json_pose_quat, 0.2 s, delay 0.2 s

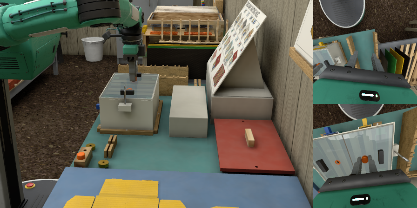R 459 -44 915, 2 0 -100, 0 100 0, 20. L 390 227 1001, 0 0 -100, 34 94 0, 43. Base. Camera 652 -1400 1344, -8 93 -36, 100 8 0
{"right": {"position": [0.459, -0.044, 0.915], "rotation": [0.008, 0.001, 1.000, 0.002], "gripper": 0.020}, "left": {"position": [0.390, 0.227, 1.001], "rotation": [0.001, -0.172, -0.985, 0.002], "gripper": 0.043}, "base": [0.000, 0.000, 0.000]}

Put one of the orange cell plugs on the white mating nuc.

{"right": {"position": [0.460, -0.044, 0.915], "rotation": [0.005, 0.001, 1.000, -0.001], "gripper": 0.034}, "left": {"position": [0.391, 0.227, 1.001], "rotation": [0.002, -0.172, -0.985, 0.001]}}
